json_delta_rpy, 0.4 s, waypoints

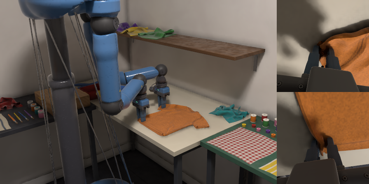R 284 38 14, 0 0 -100, 34 -94 0, 20. L 454 176 14, 0 0 -100, 34 -94 0, 19. Base. Camera -135 -1525 766, 24 91 -34, 96 -27 -5

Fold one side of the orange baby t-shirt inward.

{"right": {"position": {"x": 1.4, "y": -4.0, "z": -3.2}, "rotation": {"roll": 0.3, "pitch": 0.4, "yaw": 0.0}, "grip": 0.11}, "left": {"position": {"x": 1.0, "y": -2.4, "z": -3.2}, "rotation": {"roll": 0.0, "pitch": 0.1, "yaw": 0.0}, "grip": 0.10}, "base": {"forward": -0.1, "left": 0.1, "turn_left": 0.0}}
